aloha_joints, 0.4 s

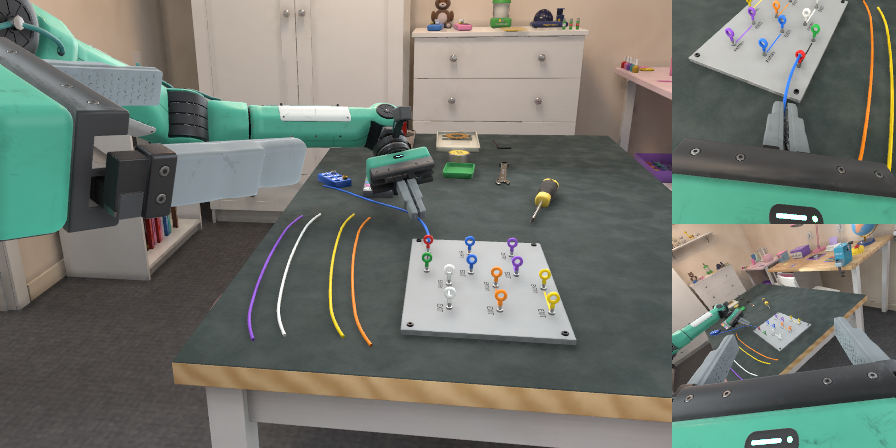R joints 34 25 -20 129 -111 60 5, 525 -40 1064, 41 90 -13, 88 -43 -21, 110. L joints 3 64 9 59 121 -87 77, 501 672 780, 47 -72 -51, -87 -47 -14, 3. Torso joints 539. Camera 691 -323 1121, -30 89 -34, 95 31 -2
[0.045, 1.111, 0.159, 1.022, 2.107, -1.514, 1.348, 0.03, 0.589, 0.437, -0.345, 2.257, -1.933, 1.049, 0.086, 1.00, 0.539]

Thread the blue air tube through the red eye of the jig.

[0.093, 1.088, 0.115, 1.055, 2.093, -1.528, 1.354, 0.04, 0.589, 0.437, -0.345, 2.257, -1.933, 1.049, 0.086, 1.00, 0.539]
